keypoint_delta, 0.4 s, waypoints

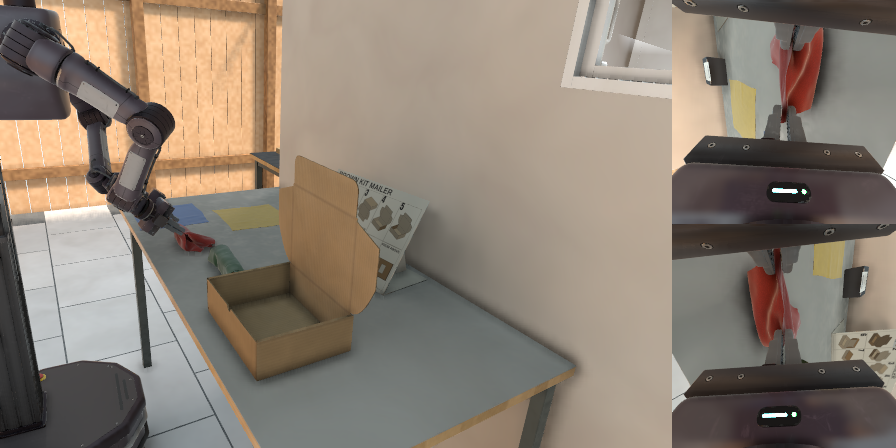R -480 593 1470, 59 64 49, 56 -76 33, 3. L -526 592 1550, 72 64 27, -56 76 -32, 8. Base. Camera 1461, 2 34 94, 100 -6 0

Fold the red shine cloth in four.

R480520488502498501506490503 L480520489507492503501498500 B500500500
